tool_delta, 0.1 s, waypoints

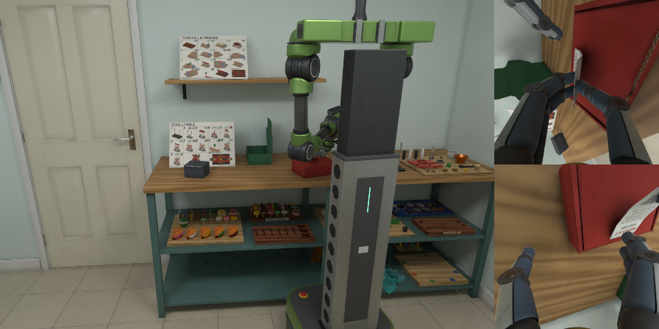R 514 549 2035, -35 93 -14, -87 -37 -32, 126, tips 0 -73 146, 12 72 147, -12 72 147. L 413 528 1928, -27 64 72, 22 77 -60, 0, tips 0 5 143, 12 -6 145, -12 -5 146. Base. Camera 1542, 0 30 95, 100 1 0

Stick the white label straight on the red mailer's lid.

R498537545500500500500t500500500i500500500m500500500 L499536509489500500501t500481490i500525484m500526484 B500500500
